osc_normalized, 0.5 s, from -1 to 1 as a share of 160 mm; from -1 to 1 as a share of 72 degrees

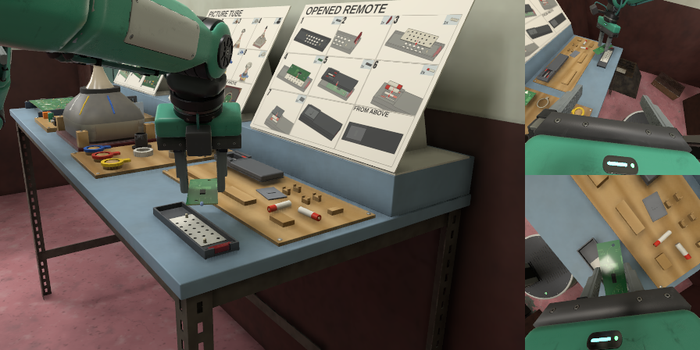R 604 -247 71, 12 31 -94, 94 -34 1, 42. L 411 81 243, 29 -76 -58, -94 -33 -4, 110. Camera 397 -886 292, 41 86 -30, 90 -43 0

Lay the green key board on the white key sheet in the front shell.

[-0.103, -0.093, -0.159, 0.003, 0.005, 0.324, 0.29, 0.001, -0.002, 0.000, 0.000, 0.000, 0.000, -1.00]
